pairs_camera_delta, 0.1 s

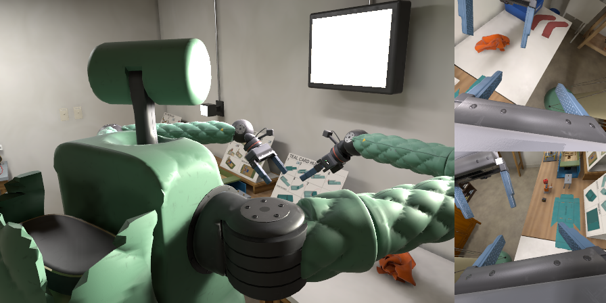R 306 77 1282, -59 51 62, 60 -24 76, 110. L 177 86 1267, 59 78 -22, -60 24 -76, 110. Base. Camera 832, -4 -96 -27

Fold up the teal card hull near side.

R: position x=+1 y=+0 z=+0 | L: position x=+1 y=+0 z=+0 | base forward=+19 left=+53 turn_left=-2.2
